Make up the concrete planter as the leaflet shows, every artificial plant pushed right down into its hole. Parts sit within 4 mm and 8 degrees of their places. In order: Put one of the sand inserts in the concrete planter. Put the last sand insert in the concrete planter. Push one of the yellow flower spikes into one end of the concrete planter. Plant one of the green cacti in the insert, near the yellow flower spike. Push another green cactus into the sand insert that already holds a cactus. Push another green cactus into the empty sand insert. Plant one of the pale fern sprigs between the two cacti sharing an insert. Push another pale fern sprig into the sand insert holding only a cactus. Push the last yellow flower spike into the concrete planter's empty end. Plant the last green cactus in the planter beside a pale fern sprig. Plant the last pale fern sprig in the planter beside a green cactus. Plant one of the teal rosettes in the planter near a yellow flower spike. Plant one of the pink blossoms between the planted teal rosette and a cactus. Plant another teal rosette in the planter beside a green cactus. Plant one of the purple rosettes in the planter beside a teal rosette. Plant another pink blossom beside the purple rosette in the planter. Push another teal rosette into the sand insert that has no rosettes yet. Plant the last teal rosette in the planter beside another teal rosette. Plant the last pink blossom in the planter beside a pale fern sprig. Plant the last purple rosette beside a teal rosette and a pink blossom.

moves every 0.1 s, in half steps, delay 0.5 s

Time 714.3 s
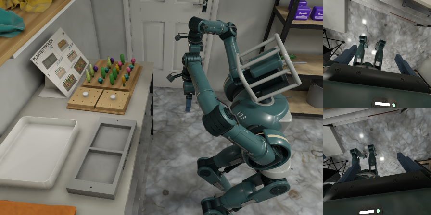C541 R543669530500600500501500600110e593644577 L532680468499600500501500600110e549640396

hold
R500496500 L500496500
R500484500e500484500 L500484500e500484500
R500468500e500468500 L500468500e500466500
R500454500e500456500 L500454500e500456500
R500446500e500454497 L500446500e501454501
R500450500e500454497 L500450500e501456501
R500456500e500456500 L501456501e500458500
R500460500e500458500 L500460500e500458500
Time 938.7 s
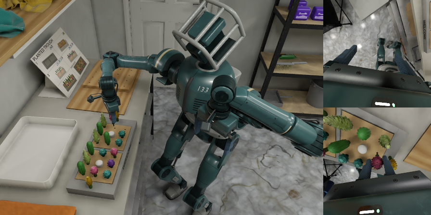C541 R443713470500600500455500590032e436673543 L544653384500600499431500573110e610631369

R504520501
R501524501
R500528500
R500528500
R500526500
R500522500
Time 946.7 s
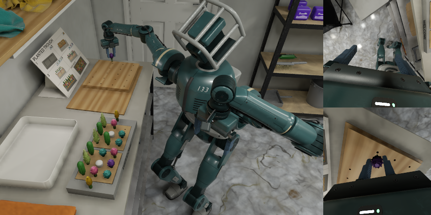C541 R417716630499600500586501551032e481656591 L544653384500600499431500573110e610631369

R522494387499472499500e533496504
R521496388499470499500e520500503
R520496390497470500500e514504503
R520496390497470500500
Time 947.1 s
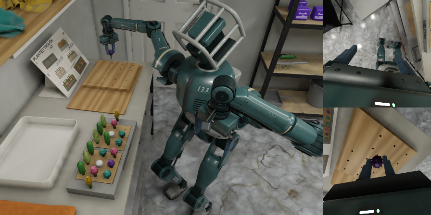C541 R420704615499600500579500562032e492650594 L544653384500600499431500573110e610631369

R521494388497468500500
R521496385499466499500
R521496388499466499500
R520496387499466499500
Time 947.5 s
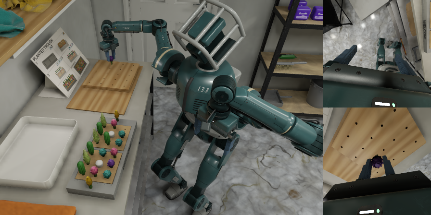C541 R424702592499600501565500576032e499648595 L544653384500600499431500573110e610631369

R520494390499466499500e459512496
R520494390499464499500
R520494390499464499500
R522494390500466500500
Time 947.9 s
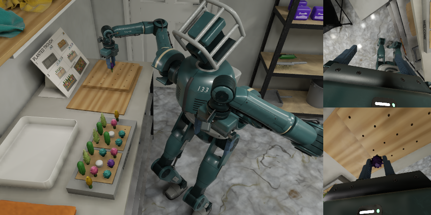C541 R428701569499600500546500589031e499648595 L544653384500600499431500573110e610631369

R524494391500466500500
R524496391499466499500
R525496392499468499500
R527494394497468500500
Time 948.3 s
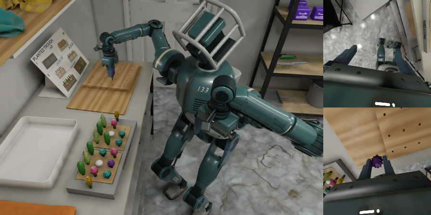C541 R432700546499600500523500597031e491649593 L544653384500600499431500573110e610631369

R530494394499468501500
R532494394500470500500
R537494392500470500500
R539494395499472499500e414546386
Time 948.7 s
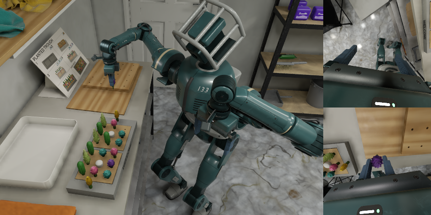C541 R437698523499600501497499600031e474653588 L544653384500600499431500573110e610631369

R545498398499474499500e429528381
R548506401500476500500e443508387
R545530412500476500500e462502402
R538556428499478499500e479512425
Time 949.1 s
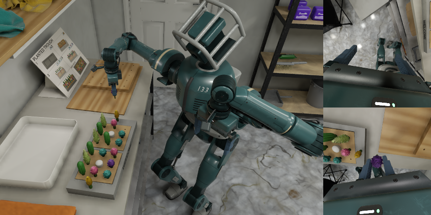C541 R443697501499600500475499597031e452662573 L544653384500600499431500573110e610631369

R525574452499482499500
R514576475497486500500
R507560490
R503538497500496500500
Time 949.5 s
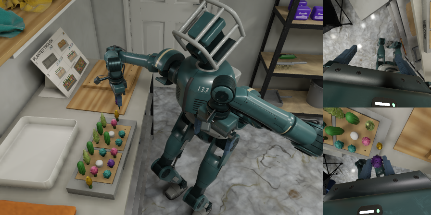C541 R452697480499600500457499590031e437669548 L544653384500600499431500573110e610631369

R500516500
R499506501500498500500
hold
hold
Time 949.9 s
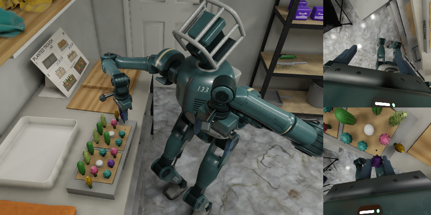C541 R458710468499600500445499584031e434673537 L544653384500600499431500573110e610631369

R499506501
R496516501
R497522500
R499522501
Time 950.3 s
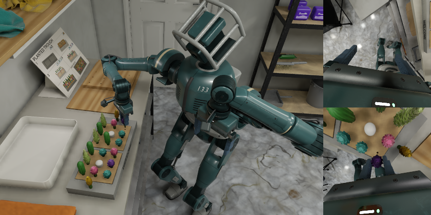C541 R458715468499600500443499582031e434675538 L544653384500600499431500573110e610631369

R500524500
R500528500
R500526500
R500520500
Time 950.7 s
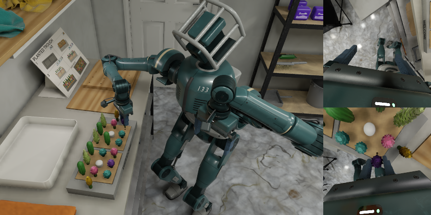C541 R458717468499600500443499582031e435676538 L544653384500600499431500573110e610631369

R500512500
hold
hold
R500508500501500499510
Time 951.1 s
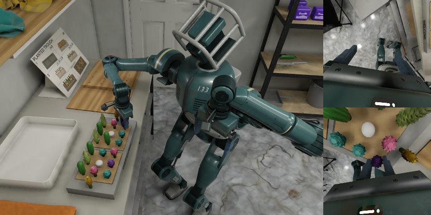C541 R457722468499600500443499582031e435678539 L544653384500600499431500573110e610631369

hold
hold
R500498500
R500496500
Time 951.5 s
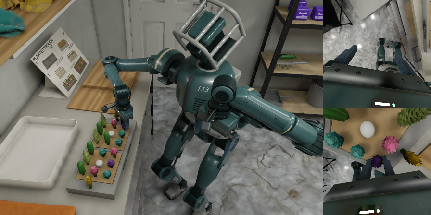C541 R457724468499600500443499582031e435678540 L544653384500600499431500573110e610631369

R500482500
R500462500499500501500
R501436501
R503418503
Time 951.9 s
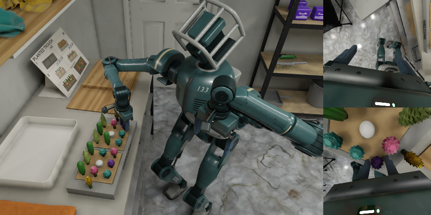C541 R457725468499600501443499582041e435679539 L544653384500600499431500573110e610631369

R504404504e491458483
R508400508e492440492
R516404516e497428500 Le499502499
R524410524501500499539e501430507
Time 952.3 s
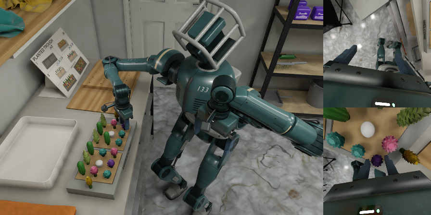C541 R457721468499600500443499582041e435678539 L544653384500600499431500573110e610631369

R530428530e506444508
R531450531e507458518
R524474527e509470520
R517494517e504488516
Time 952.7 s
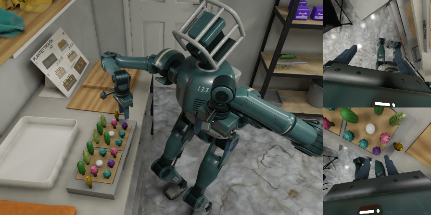C541 R459702469499600500443500582041e433669537 L544653384500600499431500573110e610631369

R507502507e501500504
hold
hold
hold
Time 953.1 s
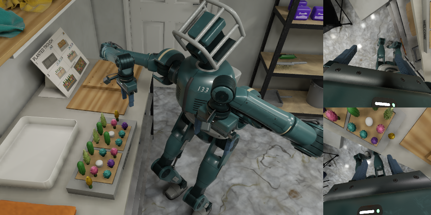C541 R464687475499600500443500582061e434657539 L544653384500600499431500573110e610632369

hold
hold
hold
hold
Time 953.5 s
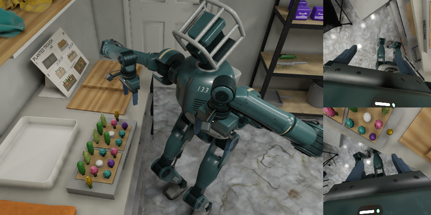C541 R466686477499600500443500582080e435655541 L544653384500600499431500573110e610632369

hold
hold
hold
hold
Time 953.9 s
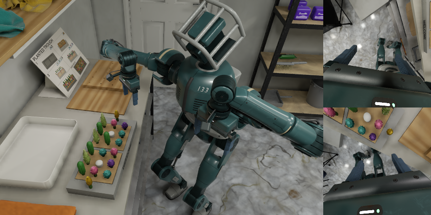C541 R466686477499600500443500582080e435655541 L544653384500600499431500573110e610632369

hold
hold
hold
hold
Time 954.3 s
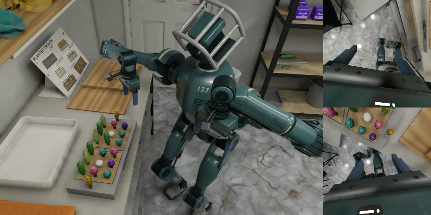C541 R466686477499600500443500582080e435655541 L544653384500600499431500573110e610632369

done
